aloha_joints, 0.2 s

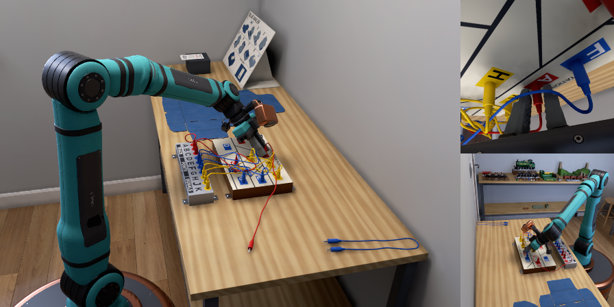R joints -24 1 115 -46 59 96, 680 129 859, 43 -48 -76, 74 67 0, 18. Camera 20 -981 1604, 37 78 -51, 90 -43 1
[-0.424, 0.023, 2.006, -0.806, 1.030, 1.669, 0.16]

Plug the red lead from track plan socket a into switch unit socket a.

[-0.424, 0.018, 2.003, -0.796, 1.033, 1.660, 0.23]
